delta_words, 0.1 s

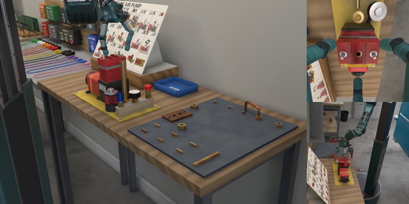R -152 265 1178, -1 100 0, -99 -1 -13, 89, tips 0 -49 152, 42 24 153, -53 31 153. Base. Camera 468, -1 38 93, 100 3 0

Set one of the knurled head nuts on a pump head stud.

R up 9 tipaway 0 open 1t500500500i501501500m500500500 B500500500
